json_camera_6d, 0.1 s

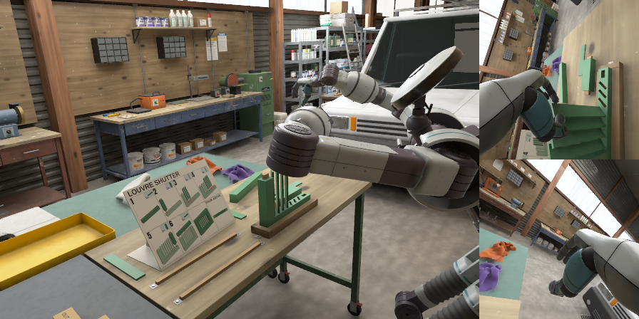R 331 -336 1971, -21 72 67, -50 -66 56, 57, tips 22 19 153, 29 96 155, 6 97 155. L 194 24 1461, -48 85 22, 8 29 -95, 18, tips 25 -31 134, 26 -83 136, 9 -56 78. Base. Camera 708, -6 -95 -30
{"right": {"position": [0.331, -0.336, 1.971], "rotation": [-0.841, 0.216, -0.496, -0.499, -0.663, 0.559], "gripper": 0.057, "thumb": [0.022, 0.019, 0.153], "index": [0.029, 0.096, 0.155], "middle": [0.006, 0.097, 0.155]}, "left": {"position": [0.194, 0.024, 1.461], "rotation": [0.873, 0.441, 0.210, 0.082, 0.291, -0.953], "gripper": 0.018, "thumb": [0.025, -0.031, 0.134], "index": [0.026, -0.083, 0.136], "middle": [0.009, -0.056, 0.078]}, "base": [0.000, 0.000, 0.000]}

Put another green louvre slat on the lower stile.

{"right": {"position": [0.331, -0.336, 1.971], "rotation": [-0.841, 0.216, -0.496, -0.499, -0.663, 0.558], "gripper": 0.057, "thumb": [0.022, 0.019, 0.153], "index": [0.029, 0.096, 0.155], "middle": [0.006, 0.096, 0.155]}, "left": {"position": [0.194, 0.032, 1.462], "rotation": [0.869, 0.444, 0.217, 0.088, 0.294, -0.952], "gripper": 0.003, "thumb": [0.025, -0.038, 0.131], "index": [0.027, -0.075, 0.133], "middle": [0.009, -0.056, 0.079]}, "base": [0.000, 0.000, 0.000]}
